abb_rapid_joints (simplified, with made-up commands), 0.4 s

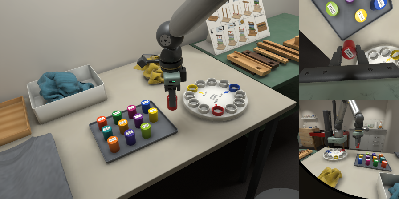R joints 40 31 -10 104 7 45 -24, 382 -379 887, 0 -1 -100, -50 -87 1, 33. Torso joints 482. Base. Camera 715 156 1361, -34 -73 -60, -87 48 -9
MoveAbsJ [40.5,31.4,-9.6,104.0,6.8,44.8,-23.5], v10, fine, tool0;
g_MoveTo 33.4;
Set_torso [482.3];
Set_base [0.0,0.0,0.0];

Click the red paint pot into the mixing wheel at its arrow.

MoveAbsJ [45.2,22.8,-10.8,118.3,6.3,39.3,-30.0], v300, fine, tool0;
g_MoveTo 23.5;
Set_base [-0.1,0.0,0.0];
